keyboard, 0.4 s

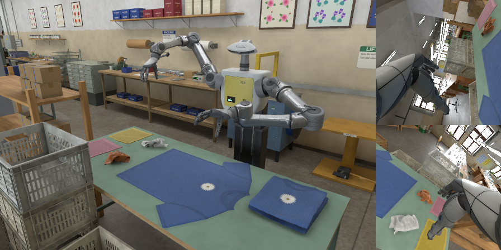R -260 309 1855, 0 100 0, -65 0 -76, 104, tips 9 -10 133, 25 112 135, 7 113 135, -11 113 131. L 88 463 1251, -56 60 -57, 82 48 -31, 104, tips 9 10 133, 25 -112 135, 6 -113 135, -11 -113 131. Base. Camera 1600, 0 33 94, 100 1 0

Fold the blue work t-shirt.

L> d122 f124 s7 i35 q31 l9
